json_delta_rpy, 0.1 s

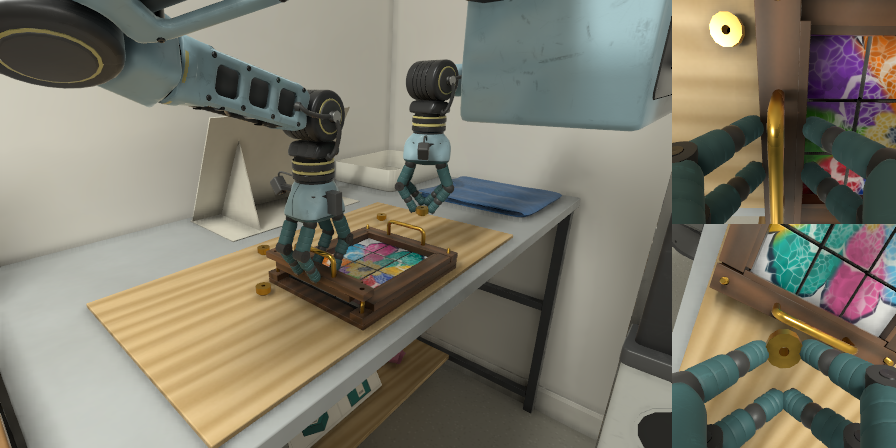R 306 -149 110, 0 0 -100, 89 46 0, 18, tips 19 -17 130, 19 17 130, -19 5 127, -19 -6 126. L 325 117 68, 0 0 -100, 0 -100 0, 24, tips 18 19 130, 19 -21 131, -19 -20 131, -19 19 130. Base. Camera -76 490 332, 65 -68 -34, -72 -69 -1

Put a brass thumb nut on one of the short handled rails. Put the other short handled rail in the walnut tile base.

{"right": {"grip": 0.03}, "left": {"position": {"x": -0.2, "y": -0.1, "z": -1.4}, "grip": 0.08}}
